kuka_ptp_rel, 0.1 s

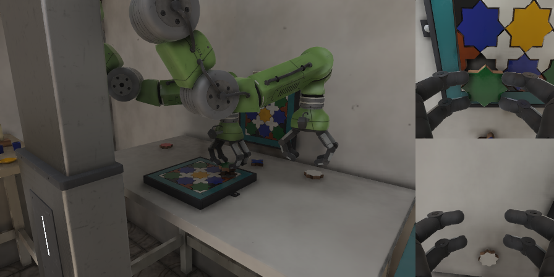R joints 18 -23 43 87 130 136 10, 390 -299 108, 0 1 -100, -20 98 1, 47, tips 18 -31 131, 18 31 130, -18 31 130, -18 -31 130. L joints -45 -15 43 67 38 -115 -8, 348 -62 49, 1 1 -100, 2 100 1, 37, tips 18 27 130, 18 -26 130, -18 -26 130, -18 27 130. Torso joints 844. Base. Camera -310 -590 362, 70 66 -25, 68 -73 -1

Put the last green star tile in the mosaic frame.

L: PTP_REL {A1 -0.34, A2 0.09, A3 -0.11, A4 -0.15, A5 -0.12, A6 0.24, A7 0.21}
L: GRIP(22.5)
